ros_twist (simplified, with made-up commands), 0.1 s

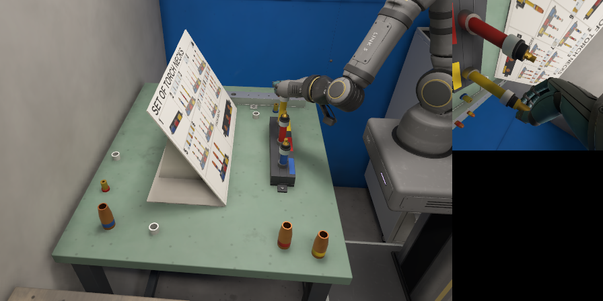R 421 -91 165, 3 -94 -34, 100 3 0, 10, tips 13 25 105, 20 50 106, 5 45 105. Base. Camera 515 743 627, 6 -76 -64, -100 -8 0

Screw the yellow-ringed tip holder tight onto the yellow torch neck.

twist: {linear: {x: 0.000, y: 0.000, z: 0.000}, angular: {x: 0.00, y: 0.00, z: 0.00}}
gripper: {position: 0.000}
thumb: {thumb_x: 0.021, thumb_y: 0.127, thumb_z: -0.102}
index: {index_x: -0.021, index_y: -0.068, index_z: -0.042}
middle: {middle_x: 0.000, middle_y: -0.066, middle_z: -0.051}
cmd_vel: {linear: {x: 0.000, y: 0.000}, angular: {z: 0.00}}
